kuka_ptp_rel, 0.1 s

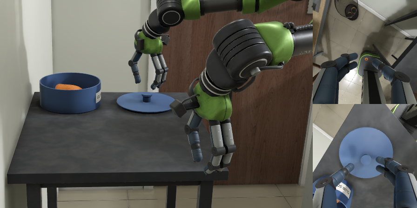R joints 20 -17 98 -31 -52 -128, 361 -372 73, 0 -1 -100, -51 86 0, 50, tips 0 -34 145, 12 34 147, -12 33 147. L joints 13 2 87 40 -92 86, 472 239 112, 0 0 -100, 15 -99 0, 33, tips 0 26 145, 12 -24 146, -12 -24 147. Torso joints 813. Base. Camera 887 1009 523, -35 -87 -33, -93 36 4

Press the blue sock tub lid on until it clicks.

R: PTP_REL {A1 0.01, A2 -0.04, A3 0.05, A4 0.00, A5 0.01, A6 0.00}
R: GRIP(51.6)
L: PTP_REL {A1 0.02, A2 -0.04, A3 0.06, A4 0.01, A5 -0.02, A6 -0.01}
L: GRIP(33.5)
